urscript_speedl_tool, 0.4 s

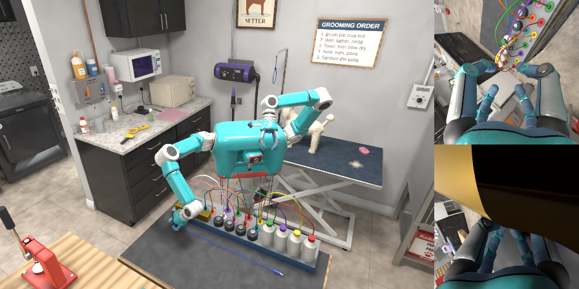R -232 994 965, -54 76 36, 13 50 -86, 10, tips 0 -6 123, 16 0 123, 0 17 122, -7 0 124. L 236 593 1039, -5 80 -60, -65 43 63, 44, tips 0 29 123, 29 0 123, 0 -29 123, -29 0 123. Base. Camera 1923, 0 48 88, 100 1 0

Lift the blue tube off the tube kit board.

speedl(in_tool([0.000, 0.000, 0.000, 0.00, 0.00, 0.00]), a=5) # right
rq_move(255) # right
set_thumb([0.000, 0.014, -0.011]) # right
set_index([-0.018, 0.000, -0.012]) # right
set_middle([0.000, -0.020, -0.013]) # right
set_ring([0.021, 0.000, -0.016]) # right
speedl(in_tool([0.000, 0.000, 0.000, 0.00, 0.00, 0.00]), a=5) # left
rq_move(165) # left
set_thumb([0.000, 0.000, 0.000]) # left
set_index([0.000, 0.000, 0.000]) # left
set_middle([0.000, 0.000, 0.000]) # left
set_ring([0.000, 0.000, 0.000]) # left
set_base([0.000, 0.000, 0.000])
